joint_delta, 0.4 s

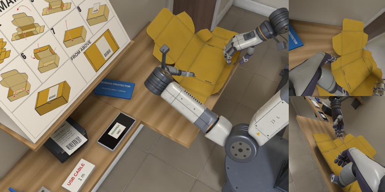R joints 3 16 -51 138 -3 -86 22, 332 11 900, 9 7 -99, 83 54 11, 34, tips 15 22 124, 21 72 125, 4 71 125, -12 72 122, -27 74 109. L joints 17 27 -3 94 75 -90 31, 489 183 909, -45 -76 -47, -86 23 46, 96, tips 15 12 123, 21 -104 125, 4 -107 125, -13 -107 122, -28 -104 102. Torso joints 738. Base. Camera 177 942 1809, 32 -52 -79, -85 -52 0

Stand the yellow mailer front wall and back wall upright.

R499501500500500501500499t500500500l500500500 L480489528510476508672500t500500500i500498500m500500500r500500500l500499499 B500500500
